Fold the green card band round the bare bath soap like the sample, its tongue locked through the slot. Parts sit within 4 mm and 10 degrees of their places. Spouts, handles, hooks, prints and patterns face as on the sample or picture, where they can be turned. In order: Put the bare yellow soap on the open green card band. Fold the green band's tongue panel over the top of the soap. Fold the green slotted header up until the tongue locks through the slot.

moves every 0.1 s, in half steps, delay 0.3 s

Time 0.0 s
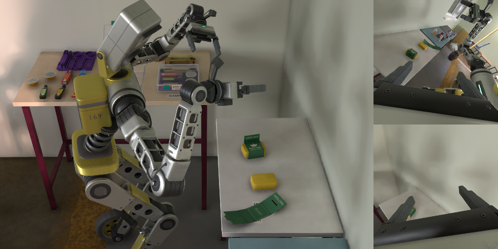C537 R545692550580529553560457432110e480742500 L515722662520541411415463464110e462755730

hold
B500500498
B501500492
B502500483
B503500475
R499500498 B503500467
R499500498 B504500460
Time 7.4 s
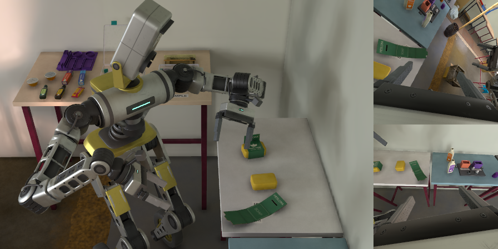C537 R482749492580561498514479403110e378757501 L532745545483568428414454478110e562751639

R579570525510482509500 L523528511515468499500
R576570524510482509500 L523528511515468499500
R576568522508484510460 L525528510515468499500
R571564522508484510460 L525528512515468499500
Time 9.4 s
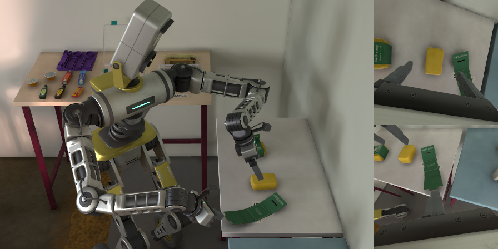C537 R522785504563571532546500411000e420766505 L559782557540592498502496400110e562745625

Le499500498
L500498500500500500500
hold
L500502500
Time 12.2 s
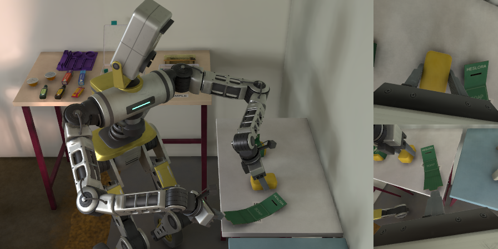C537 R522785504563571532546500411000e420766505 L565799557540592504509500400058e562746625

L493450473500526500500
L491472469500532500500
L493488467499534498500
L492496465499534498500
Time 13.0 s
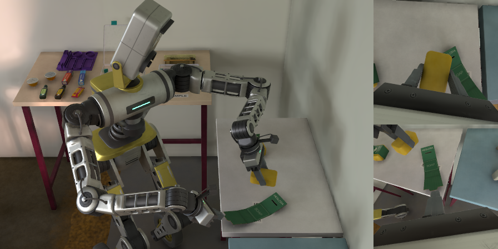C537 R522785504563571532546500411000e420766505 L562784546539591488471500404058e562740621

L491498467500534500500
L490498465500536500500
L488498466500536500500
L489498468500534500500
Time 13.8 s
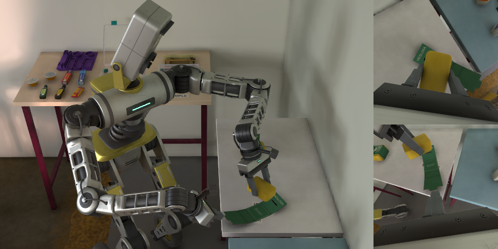C537 R522785504563571532546500411000e420767505 L558784531526592470425500434058e562739617

L493536481500518500500
L495528487500512500500
L498516494
hold
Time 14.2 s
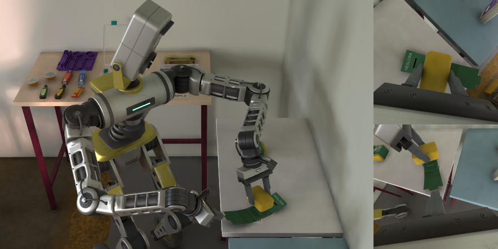C537 R522785504563571532546500411000e420767505 L556790524520592465413500451058e561741614

hold
hold
hold
hold
L500516500
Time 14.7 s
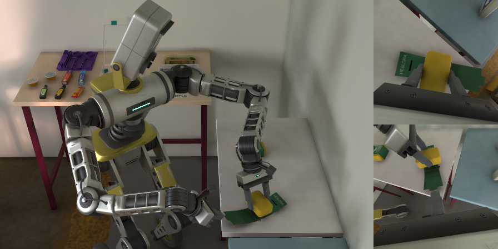C537 R522785504563571532546500411000e420767505 L555793523518592464411500454058e560743613

L500532500
L500532500
L498520501
L498508501
L500504500500500500518
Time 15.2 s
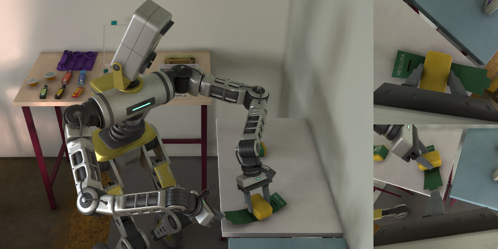C537 R522785504563571532546500411000e420767505 L556798523519592464411500454058e560745613

L500502500
hold
hold
hold
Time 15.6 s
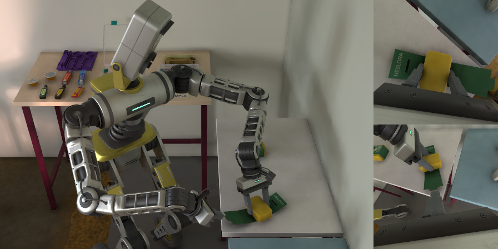C537 R522785504563571532546500411000e420767505 L556799523518592464411500454071e560746613

hold
L500488500513500508500
L503474501527500516500
L503468501531500517500
L501472504531500517500
L502476506532500518500
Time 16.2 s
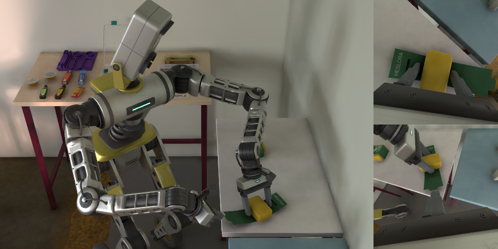C537 R522785504563571532546500411000e420767505 L556799523516593468411500454076e559746612

L503480508529494517500
L501490504517458513500
L500496500506418504500
L500500500503400501500
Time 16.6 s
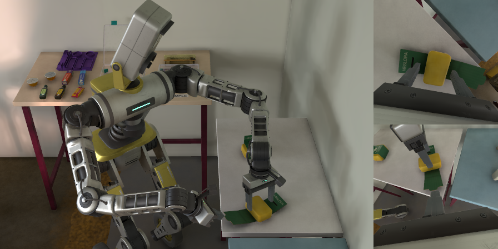C537 R522785504563571532546500411000e420767505 L556792524503600491411499454076e555741601

L500500500502398499500
L500502500502398499500
R500502500501500497500 L500502500500398500500
R501516504504500492500 L501500502501398502500
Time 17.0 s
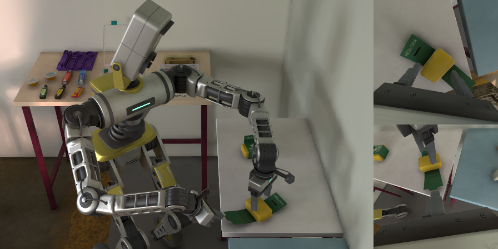C537 R522785504563571532546500411000e420767505 L556791524498600499446498416076e553740597

R500534506508500487500 L503500501503404501500
R501546508510500481500 L510508505502440499500
R501550510512500479500 L516514509500480500500
R508540512509500482500 L513518508
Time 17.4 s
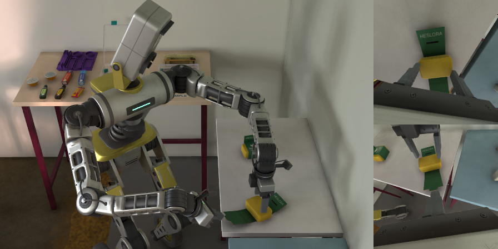C537 R522787504564569533546500411000e420769505 L556791524498600499521499402076e553741597

R517524513504500488500 L505516502
R527504516 L502510499
R532490518
R533474516
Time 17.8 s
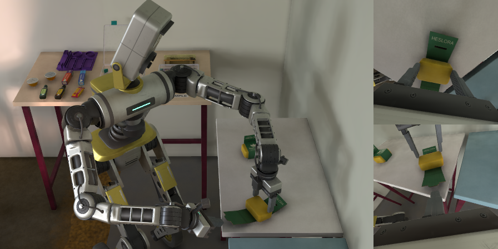C537 R522796507573557538546500411000e415778510 L559794526498600499546500411076e554742598

R535464515
R541462520
R549464525
R556470527
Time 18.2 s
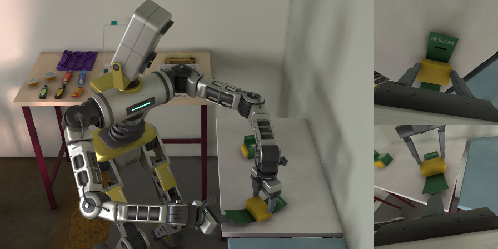C537 R529794510574554539546500411000e420777511 L559794526498600499546500411076e554742598

R559478528
R559486530
R557496529
R552506526
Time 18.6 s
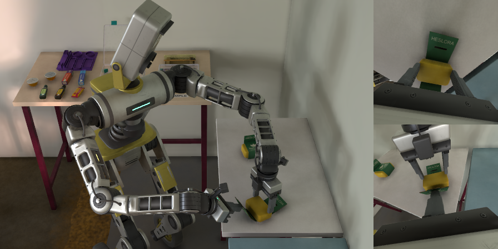C537 R539787516574555538546500411000e430772512 L559794526498600499546500411076e554742598

R546512522
R538516518
R529518515
R519520510
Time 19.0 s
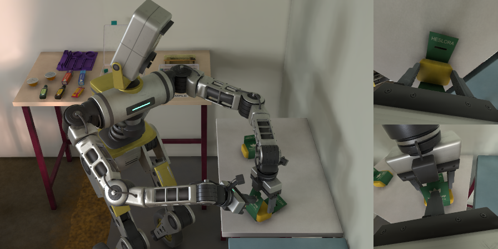C537 R552785522574555539546500411000e442768517 L559794526498600499546500411076e554742598

R512520504
R507520502
R503518501
R500510500
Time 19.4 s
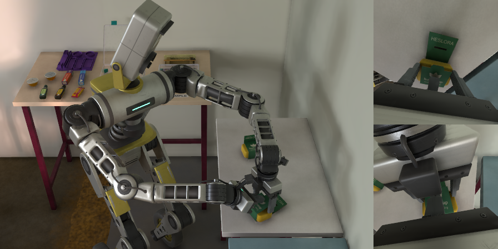C537 R558789525574555538546500411000e448767521 L559794526498600499546500411076e554742598

hold
hold
hold
hold
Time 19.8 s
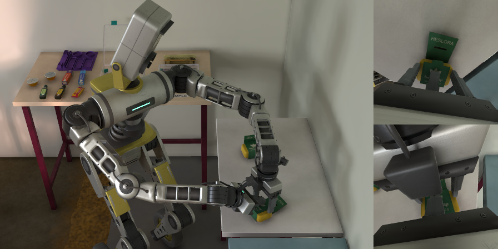C537 R559791526575554539546500411000e448767522 L559794526498600499546500411076e554742598

L500498500
R499510498 L505488502
L520484508499500503500
L536488517498500505500
L549504525496500506500
L554518528496500506497
L547530524
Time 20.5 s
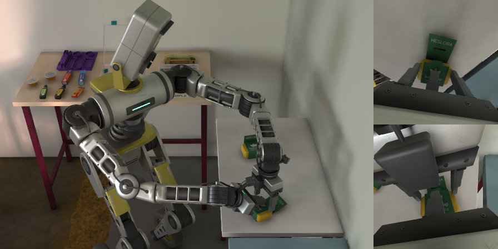C537 R559791526575554539546500411000e448768522 L561792527498600499546500411076e554741599

L533534516501500502497
L518532509
L507526502500500500497
L502514499
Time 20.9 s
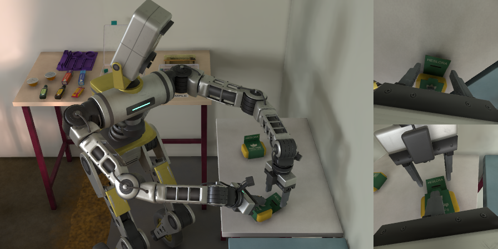C537 R559791526575554539546500411000e448768522 L571795532494600496546500411073e557743604

hold
hold
L500500500500500500497
L500500500500500500496
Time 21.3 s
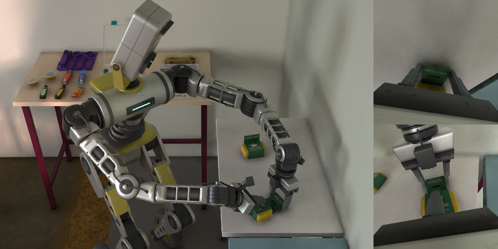C537 R559791526575554539546500411000e448768522 L574800533493600497546500411067e557745604

hold
hold
L499498498499500503497
L497490497496500508496
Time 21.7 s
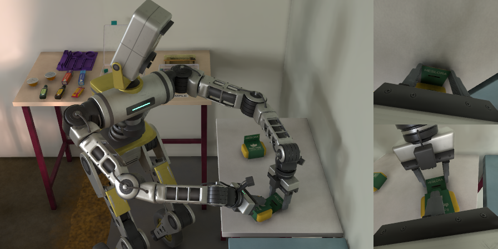C537 R559791526575554539546500411000e448768522 L574800533494600497546500411063e557745604

L494480496494500513509
L489474493491500516500
L489476493491500516500
L487478494491500518500
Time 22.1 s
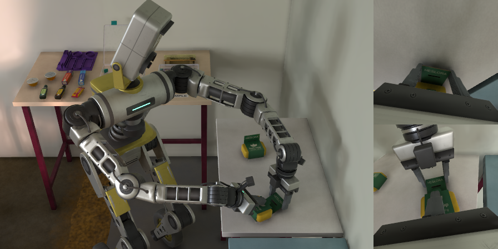C537 R559791526575554539546500411000e448768522 L573799533490599495546500411064e557745605

L485478493491500518500
L484480491491500516500
L484484491492500513500
L487488494493500511500
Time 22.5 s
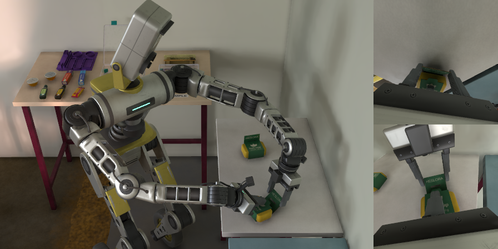C537 R559791526575554539546500411000e448768522 L570794532478597489546500411064e557744605

R499508496 L492494496496500508500
R497506497 L497500497499500504500
R497504499
R499500498 L497502499
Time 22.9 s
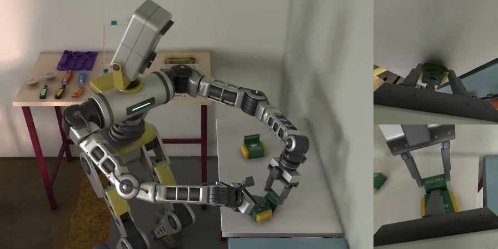C537 R559791526575554539546500411000e448768522 L567791530469594483546499411064e557745606

hold
R499498498
hold
hold
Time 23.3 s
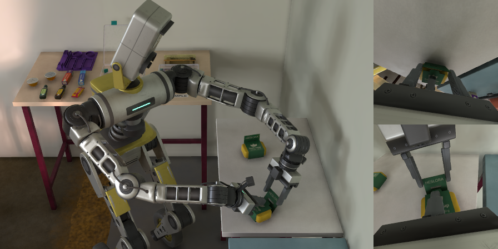C537 R559791526574554539546500411000e448767522 L567791530468593483546499411063e557745606

R500500500
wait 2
R497500499504500494500 L497502499505500490506
R495500498506500487500 L492500496510500481500
R492500496507500485500 L490498495513500476500
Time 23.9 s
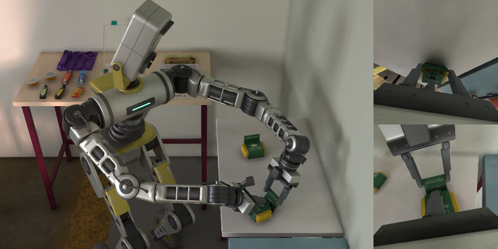C537 R559791526574555538546500411000e448767522 L567791530468593483546500411063e557745606

R494500496508500487500 L490500497512500479500
R497500497 L495500498508500487500
hold
hold
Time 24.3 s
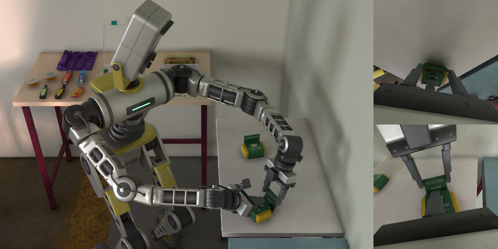C537 R558791525578547540546500411000e446771522 L566790529479597489546500411063e557743604

hold
hold
L497502499506500492500
L492502496511500483500
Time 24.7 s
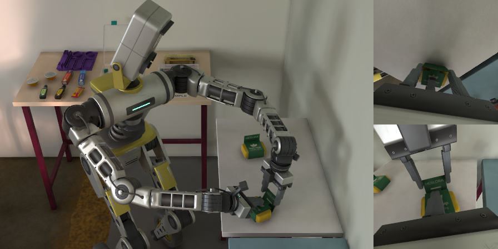C537 R558791525580544541546500411000e445772522 L565790529485599492546500411063e557742603

L492502494512500479500
L492502494512500479500
L492502494512500479500
L490502495512500479500
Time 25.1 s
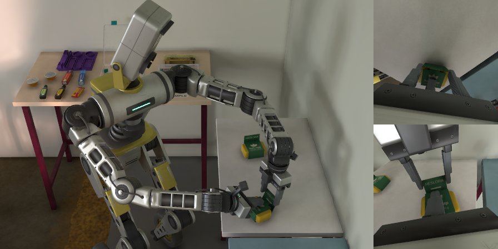C537 R557791525580544541546500411000e445772522 L564790528492600495546500411063e556741602

L490502495512500481500
L490504495512500481500
L490504495512502481500
L492504496510502481500
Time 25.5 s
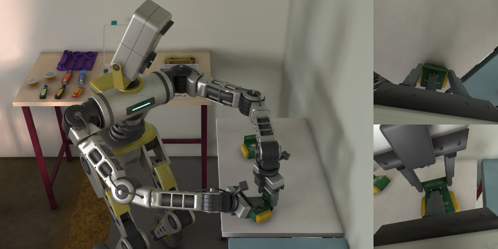C537 R557791525580544541546500411000e445772522 L562790527508600504546500411063e554739597

L495504498507500489500
hold
hold
hold
